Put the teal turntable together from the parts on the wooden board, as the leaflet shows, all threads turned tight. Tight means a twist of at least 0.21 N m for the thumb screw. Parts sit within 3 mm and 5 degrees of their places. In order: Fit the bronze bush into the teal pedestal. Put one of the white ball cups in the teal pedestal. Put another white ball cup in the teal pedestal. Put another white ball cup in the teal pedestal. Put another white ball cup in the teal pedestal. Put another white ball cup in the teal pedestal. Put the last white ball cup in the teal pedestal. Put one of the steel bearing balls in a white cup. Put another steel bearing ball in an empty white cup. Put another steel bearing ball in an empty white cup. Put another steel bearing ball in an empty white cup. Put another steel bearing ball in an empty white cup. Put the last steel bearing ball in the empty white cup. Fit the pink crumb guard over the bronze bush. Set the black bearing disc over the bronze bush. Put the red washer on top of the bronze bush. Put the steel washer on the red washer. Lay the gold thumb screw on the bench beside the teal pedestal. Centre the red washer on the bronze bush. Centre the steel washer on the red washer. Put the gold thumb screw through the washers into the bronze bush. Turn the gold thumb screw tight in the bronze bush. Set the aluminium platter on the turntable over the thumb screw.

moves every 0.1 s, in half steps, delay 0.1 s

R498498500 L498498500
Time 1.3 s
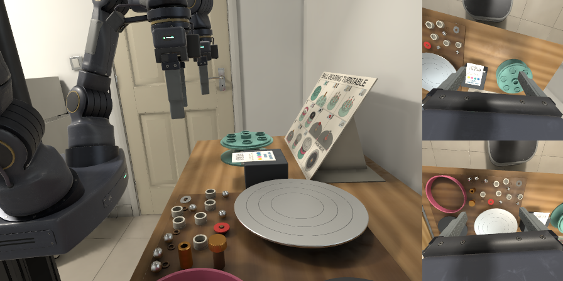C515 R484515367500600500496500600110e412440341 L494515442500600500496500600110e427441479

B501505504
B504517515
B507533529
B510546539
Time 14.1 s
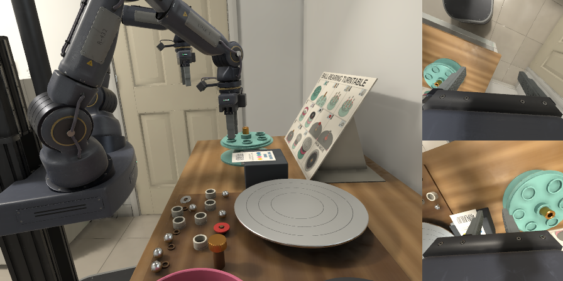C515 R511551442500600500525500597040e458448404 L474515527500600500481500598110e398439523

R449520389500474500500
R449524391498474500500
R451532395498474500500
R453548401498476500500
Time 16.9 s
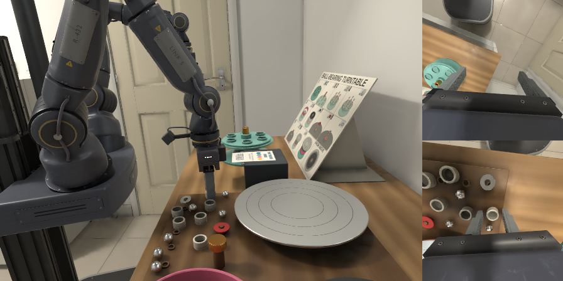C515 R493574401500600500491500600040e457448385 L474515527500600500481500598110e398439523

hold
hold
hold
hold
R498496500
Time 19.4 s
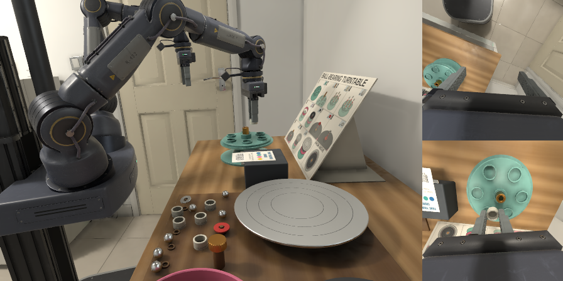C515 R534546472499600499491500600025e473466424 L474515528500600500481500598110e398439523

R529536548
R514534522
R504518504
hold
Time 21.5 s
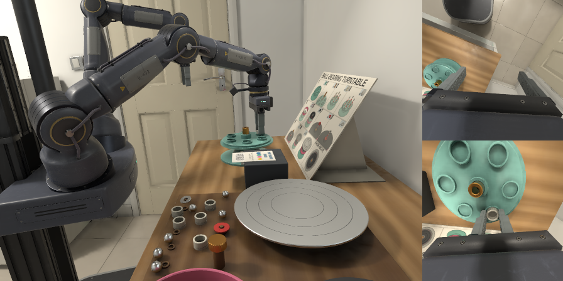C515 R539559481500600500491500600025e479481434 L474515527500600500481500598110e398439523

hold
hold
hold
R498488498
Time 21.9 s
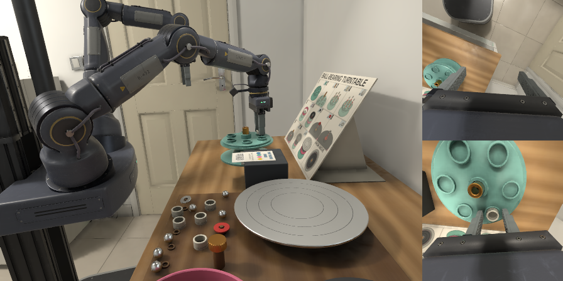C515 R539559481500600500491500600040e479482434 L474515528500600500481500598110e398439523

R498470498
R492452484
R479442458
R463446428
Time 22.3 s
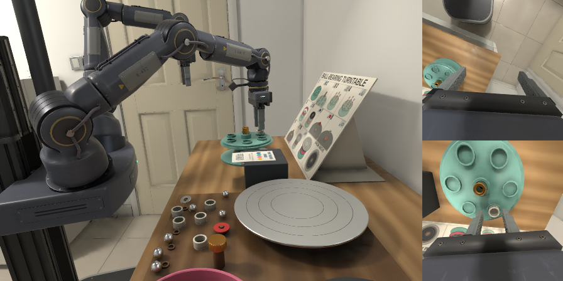C515 R539553479501600500491500600040e478479433 L474515528500600500481500598110e398439523

R451462405
R447482393
R445496391
R445506391
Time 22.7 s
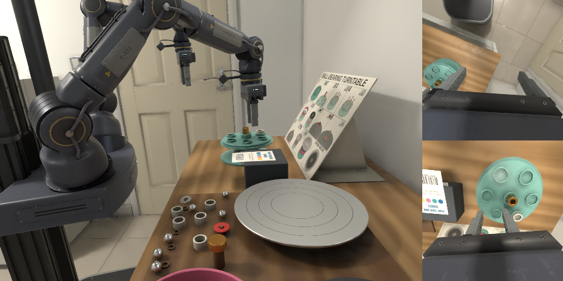C515 R529547460501600500491500600040e471462419 L474515527500600500481500598110e398439523

R443510391
R443514391
R443514391
R445516393
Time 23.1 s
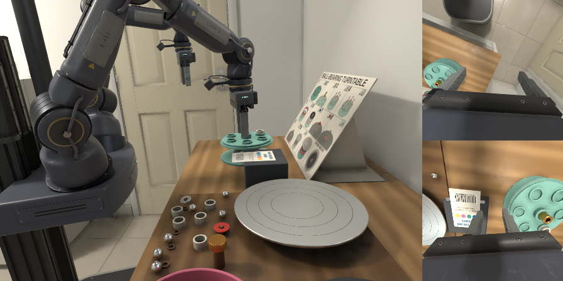C515 R518549438501600500491500600040e462451403 L474515527500600500481500598110e398439523

R445516395
R445516391
R445518391
R445524395
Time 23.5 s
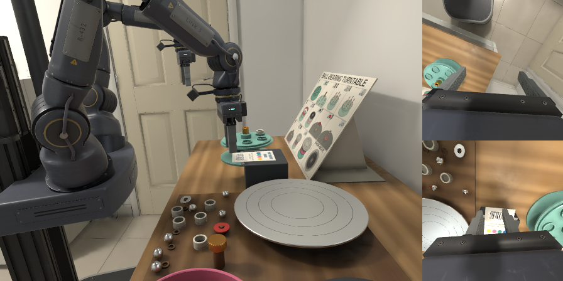C515 R508553416501600500491500600040e454445390 L474515527500600500481500598110e398439523

R447534397
R451544403
R453554409
R461552425
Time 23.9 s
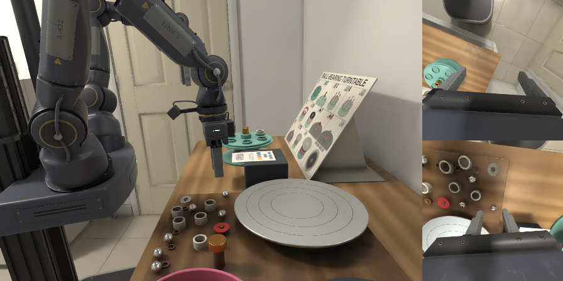C515 R497561396501600500491500600040e447444380 L474515527500600500481500598110e398439523

R475542454
R486528476
R494514490
hold
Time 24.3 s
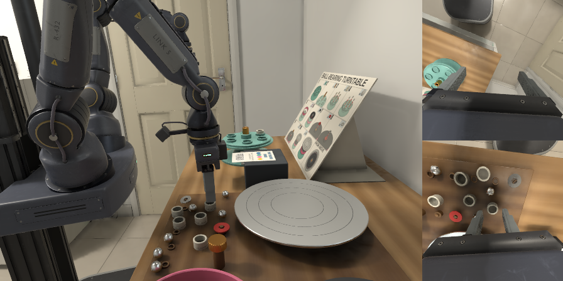C515 R493569387500600500491500600040e449446377 L475515527500600500481500598110e398439523

hold
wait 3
R500498502
hold
hold
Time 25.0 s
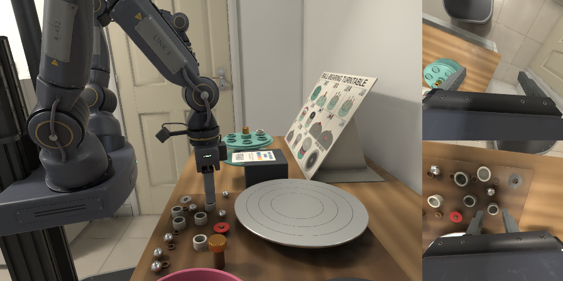C515 R493569387500600500491500600040e449446377 L474515527500600500481500598110e398439523

hold
R498510500
R496522500
R494528500
R496526500
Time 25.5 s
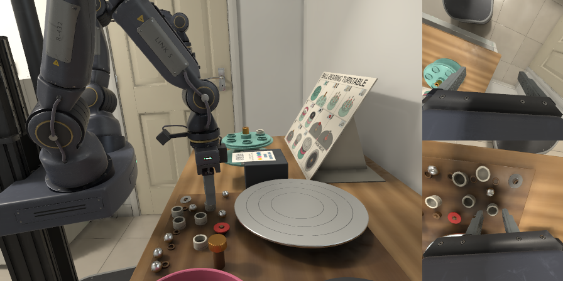C515 R493572387500600500491500600040e452447378 L474515527500600500481500598110e398439523

hold
R498504500
hold
R498498502500500500460
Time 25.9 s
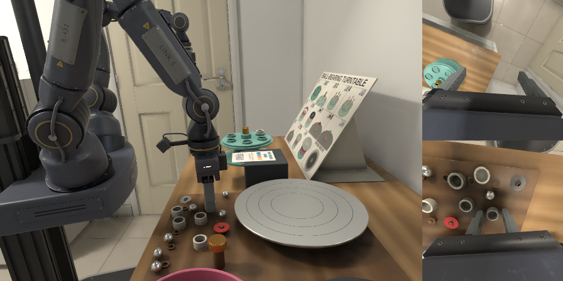C515 R493574387500600500491500600040e454448378 L474515527500600500481500598110e398439523

hold
hold
hold
hold
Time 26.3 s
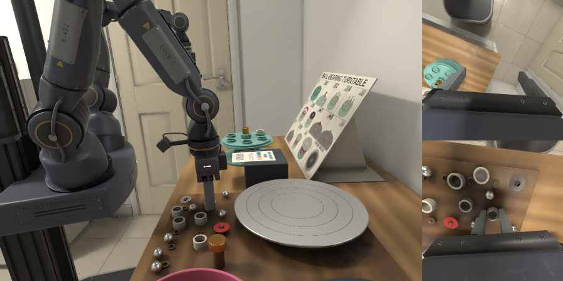C515 R493574387500600500491500600025e454448378 L474515527500600500481500598110e398439523

hold
R500492500
R502476504
R510454518
R521434538
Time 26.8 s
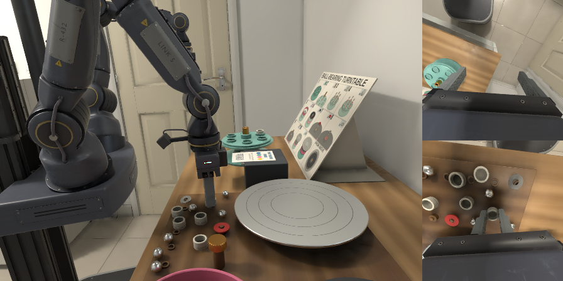C515 R494570389500600500491500600025e451446378 L474515527500600500481500598110e398439523

R533424560
R541430575
R547440585
R551454589
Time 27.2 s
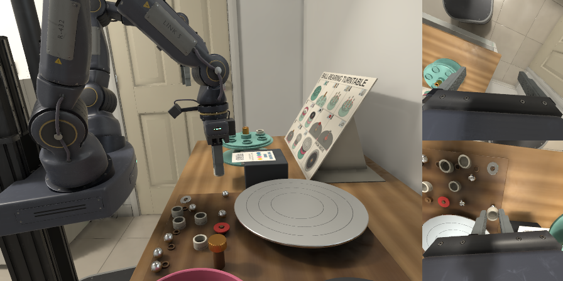C515 R502556403500600500491500600025e448444382 L474515527500600500481500598110e398439523

R553468595
R555480599
R557488601
R557490599
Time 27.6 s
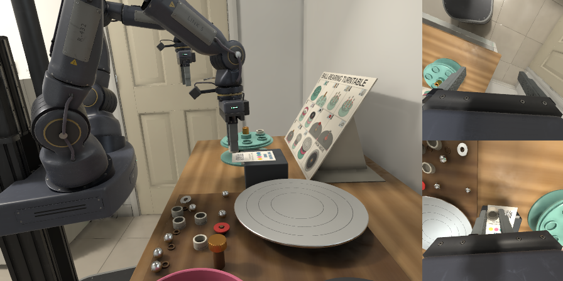C515 R512551420500600500491500600025e454446390 L474515527500600500481500598110e398439523

R555492597
R557494601
R557498599
R557500599
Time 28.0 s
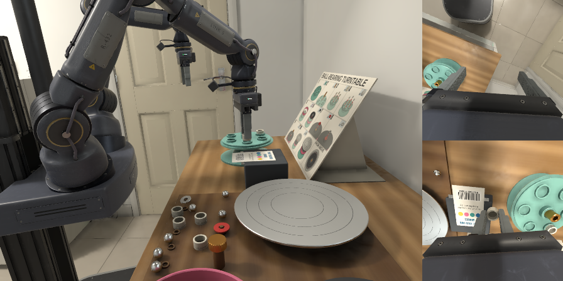C515 R525550443500600499491500600025e466454406 L474515527500600500481500598110e398439523

R557504599
R555508597
R545514579
R529516554
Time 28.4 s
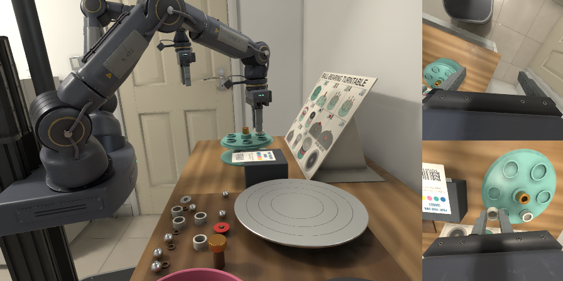C515 R535551461500600499491500600025e473464417 L474515527500600500481500598110e398439523

R516514526
hold
hold
hold
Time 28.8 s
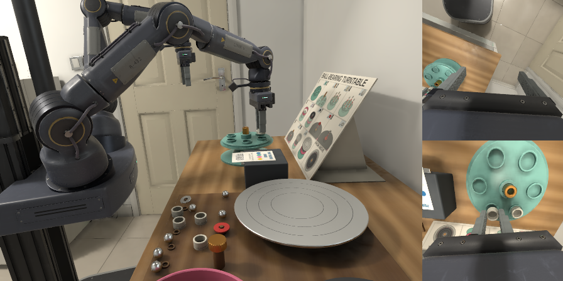C515 R538554467500600500491500600025e477471424 L474515527500600500481500598110e398439523

hold
hold
hold
R498498496
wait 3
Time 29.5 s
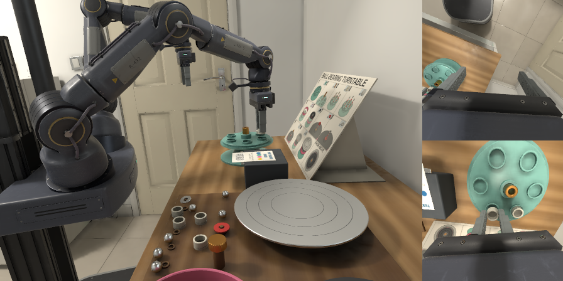C515 R538554466500600500491500600025e477470423 L474515527500600500481500598110e398439523

R500510498
R500522498
R500528498
R500522498500500500515
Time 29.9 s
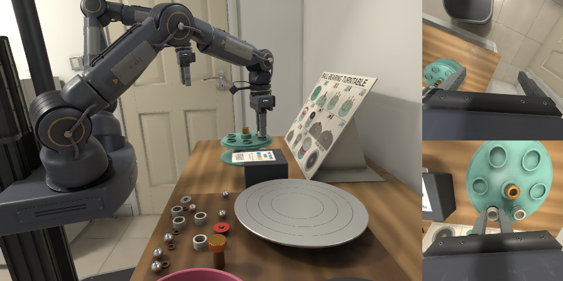C515 R538557466500600500491500600025e477471424 L474515527500600500481500598110e398439523

R498514498
hold
hold
R498496498
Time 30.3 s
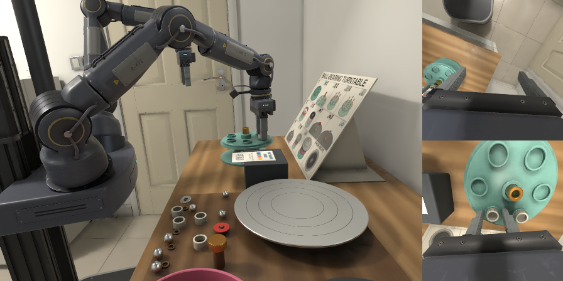C515 R538559466500600500491500600040e478473424 L474515527500600500481500598110e398439523

R494484494
R486470484502498500500
R469466460502492500500
R449468433500484500500
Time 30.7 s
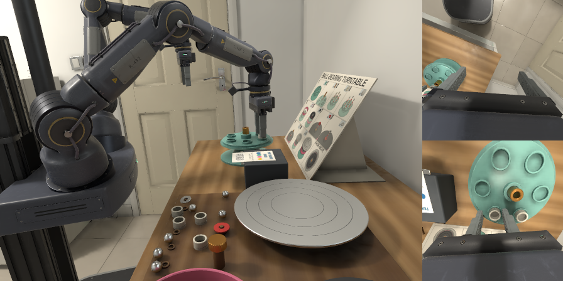C515 R537556464500600500490500600040e477470422 L474515528500600500481500598110e398439523

R435478417500478500500
R431486411500474500500
R429492407500474500500
R429496407498474500500
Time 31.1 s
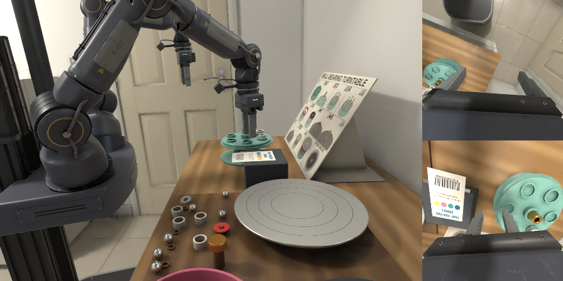C515 R524552447500600501474500597040e469457409 L474515527500600500481500598110e398439523

R429502409498474502500
R429506409500474502500
R429508409500474500500
R427508409500474500500
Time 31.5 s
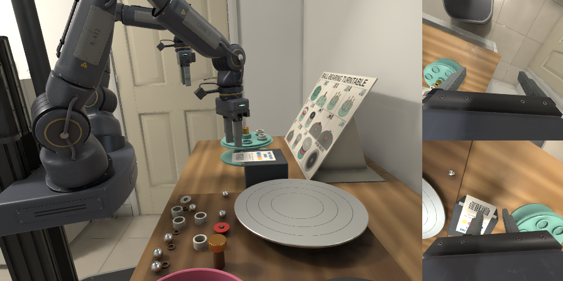C515 R508553426500600500455500589040e456447391 L474515527500600500481500598110e398439523

R429512411500474500500
R431516411500474500500
R431522411498474500500
R431528413498474502500
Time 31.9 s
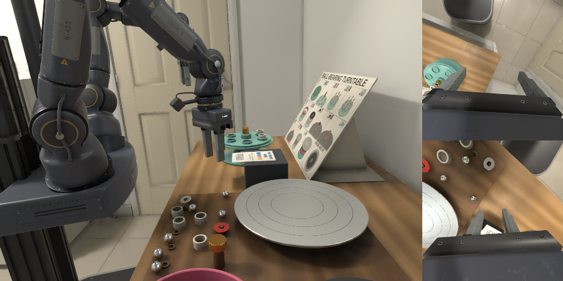C515 R494556408501600500439500579040e445443379 L474515527500600500481500598110e398439523

R433530413498474502500
R433532415500474500500
R435532417500478500500
R439534423500482500500
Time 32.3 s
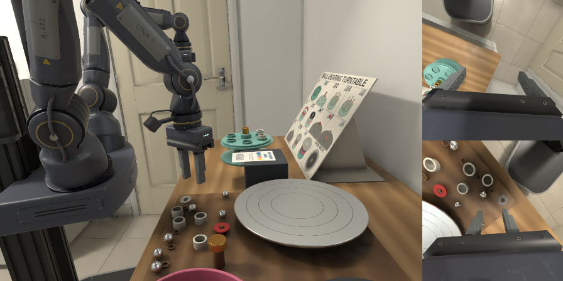C515 R481563391500600500426500567040e437442372 L474515527500600500481500598110e398439523

R455532443
R470526464
R488514486
R496504496
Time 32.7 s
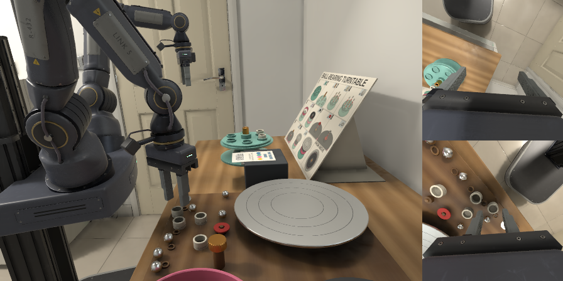C515 R474568382500600501423500564040e436442370 L474515527500600500481500598110e398439523

hold
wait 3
R500500502
hold
hold
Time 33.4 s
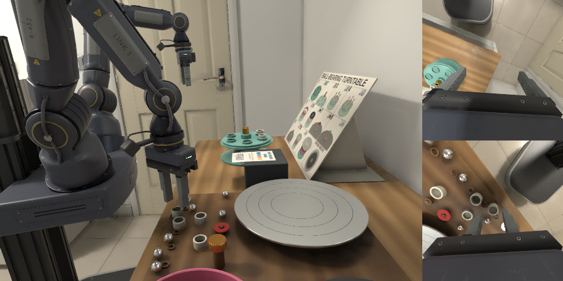C515 R474569382500600500423500564040e437443370 L474515527500600500481500598110e398439523

hold
R496510500
R494520500
R494526500
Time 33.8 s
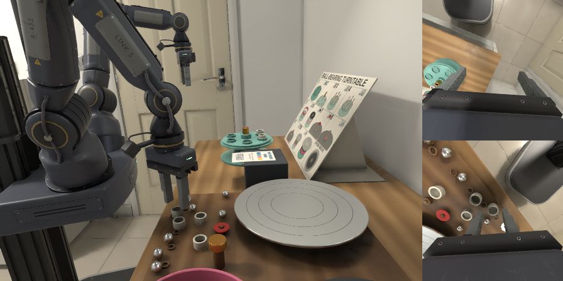C515 R474570383500600500423500564040e437443370 L474515527500600500481500598110e398439523

R496524500
hold
R498504500
hold
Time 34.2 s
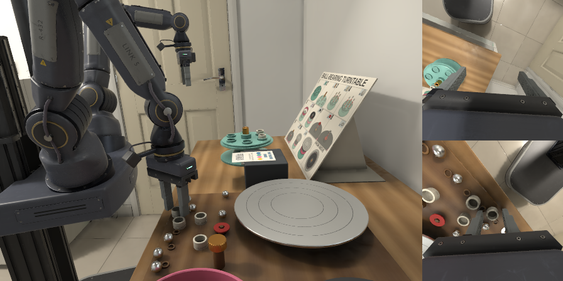C515 R474574383500600500423500564040e443444371 L474515527500600500481500598110e398439523

R498500500500498500460
hold
hold
hold
hold
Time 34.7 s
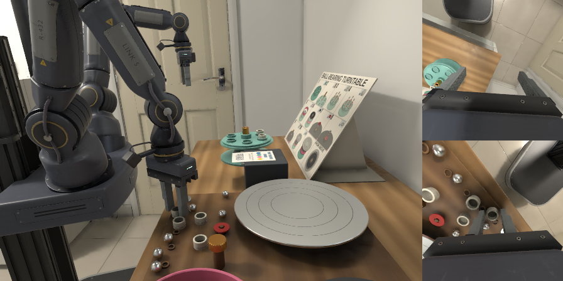C515 R474574383500600500423500564026e443444371 L474515527500600500481500598110e398439523

hold
R500490502
R502474506
R512458528
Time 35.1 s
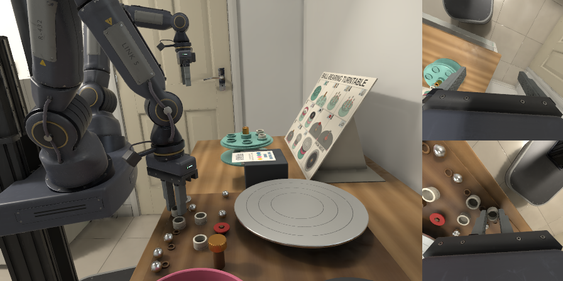C515 R474573383500600500423500564024e442444371 L474515527500600500481500598110e398439523

R527450558
R541454583
R547462597
R549468603
